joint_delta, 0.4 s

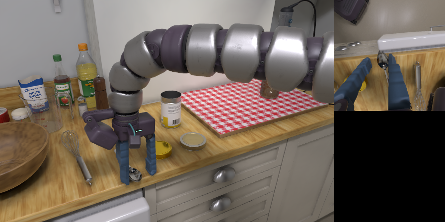R joints 3 26 2 3 2 28 34, 755 -50 12, 5 5 -100, 65 76 7, 62. Torso joints 237. Camera 467 406 493, 31 -83 -46, -94 -34 -1

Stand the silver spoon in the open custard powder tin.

R502499500504503495493446
